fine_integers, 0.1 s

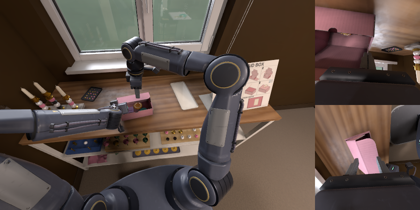R 497 -27 206, 8 5 -100, -98 20 -7, 54. L 506 95 117, 80 1 -59, -3 100 -2, 1. Base. Head -14 50. Camera 47 -18 622, 62 -15 -77, -24 -97 0
49735,-2678,20568,-19356,23554,-210,5389,50621,9525,11677,-451,22059,-50,72,0,0,0,-2429,8740

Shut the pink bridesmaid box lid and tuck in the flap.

50475,-1532,20342,-21406,22582,-78,5389,50718,9554,11530,-458,22164,-79,0,13,-6,1,-2426,8740
